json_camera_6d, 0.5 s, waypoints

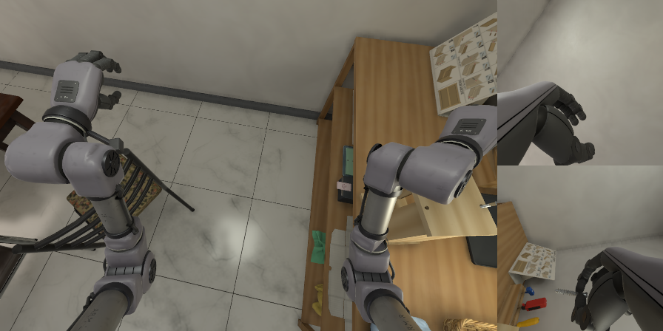R 464 -62 447, 83 14 54, 21 -98 -6, 0, tips 16 37 107, 21 53 109, 5 45 65, -12 42 57, -28 39 52. L -293 -183 474, -4 -40 91, -9 91 40, 36, tips 15 -21 124, 23 -72 125, 5 -73 125, -13 -72 122, -34 -74 110. Base. Head 0 66. Camera 1571, 0 -41 -91
{"right": {"position": [0.464, -0.062, 0.447], "rotation": [-0.521, -0.168, 0.837, 0.210, -0.975, -0.064], "gripper": 0.000, "thumb": [0.016, 0.037, 0.107], "index": [0.021, 0.053, 0.109], "middle": [0.005, 0.045, 0.065], "ring": [-0.012, 0.042, 0.057], "little": [-0.028, 0.039, 0.052]}, "left": {"position": [-0.293, -0.183, 0.474], "rotation": [0.995, 0.068, 0.071, -0.091, 0.912, 0.399], "gripper": 0.036, "thumb": [0.015, -0.021, 0.124], "index": [0.023, -0.072, 0.125], "middle": [0.005, -0.073, 0.125], "ring": [-0.013, -0.072, 0.122], "little": [-0.034, -0.074, 0.110]}, "base": [0.000, 0.000, 0.000], "head": [0.000, 1.150]}

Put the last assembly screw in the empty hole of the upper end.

{"right": {"position": [0.463, -0.019, 0.427], "rotation": [-0.118, -0.098, 0.988, 0.557, -0.831, -0.016], "gripper": 0.000, "thumb": [0.016, 0.040, 0.106], "index": [0.021, 0.051, 0.108], "middle": [0.005, 0.045, 0.065], "ring": [-0.012, 0.042, 0.057], "little": [-0.027, 0.039, 0.052]}, "left": {"position": [-0.293, -0.182, 0.474], "rotation": [0.995, 0.068, 0.068, -0.090, 0.913, 0.398], "gripper": 0.036, "thumb": [0.015, -0.021, 0.124], "index": [0.023, -0.072, 0.125], "middle": [0.005, -0.074, 0.125], "ring": [-0.013, -0.073, 0.122], "little": [-0.033, -0.074, 0.110]}, "base": [0.000, 0.000, 0.000], "head": [-0.001, 1.150]}
